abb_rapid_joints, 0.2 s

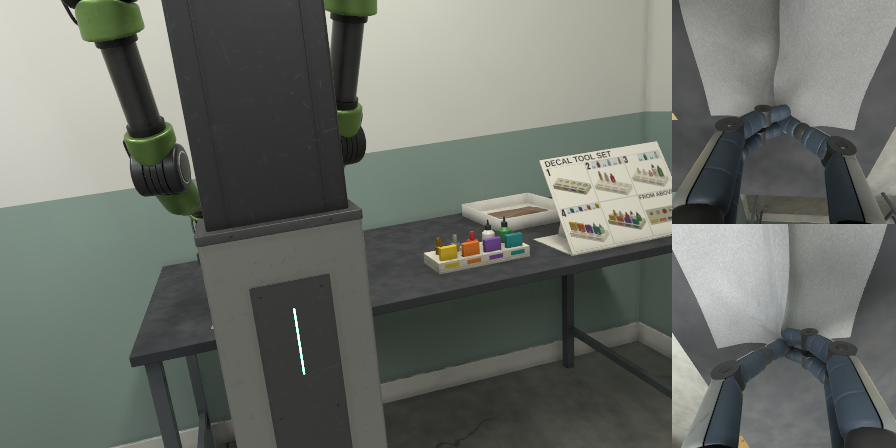R joints -21 13 55 16 -104 24, 418 -61 844, 3 0 -100, 100 -7 3, 0, tips 0 -4 141, 12 7 144, -12 7 144. L joints -11 12 57 5 -107 7, 431 143 842, 2 0 -100, -100 7 -2, 0, tips 0 3 141, 12 -2 142, -12 -7 144. Torso joints 843. Base. Camera -893 54 1331, 95 -18 -25, -21 -97 -12
T_ROB_R: MoveAbsJ [-21.2,13.4,55.4,15.8,-103.9,24.0], vmax, fine, tool0;
T_ROB_R: g_MoveTo 0.0;
T_ROB_R: Set_thumb [0.0,-4.2,141.0];
T_ROB_R: Set_index [11.5,6.6,143.9];
T_ROB_R: Set_middle [-11.5,6.8,144.2];
T_ROB_L: MoveAbsJ [-11.3,12.3,56.6,4.8,-107.3,7.3], vmax, fine, tool0;
T_ROB_L: g_MoveTo 0.0;
T_ROB_L: Set_thumb [0.0,3.3,140.9];
T_ROB_L: Set_index [11.5,-1.9,142.4];
T_ROB_L: Set_middle [-11.5,-7.3,144.2];
Set_torso [842.6];
Set_base [0.0,0.0,0.0];

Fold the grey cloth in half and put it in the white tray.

T_ROB_R: MoveAbsJ [-21.4,13.0,56.4,15.7,-104.0,24.4], vmax, fine, tool0;
T_ROB_R: Set_thumb [0.0,11.7,132.0];
T_ROB_R: Set_index [11.5,-6.4,137.6];
T_ROB_R: Set_middle [-11.5,-6.7,138.0];
T_ROB_L: MoveAbsJ [-11.3,11.7,57.9,4.8,-107.4,7.3], vmax, fine, tool0;
T_ROB_L: Set_thumb [0.0,-11.7,132.0];
T_ROB_L: Set_index [11.5,7.7,137.5];
T_ROB_L: Set_middle [-11.5,8.0,137.1];
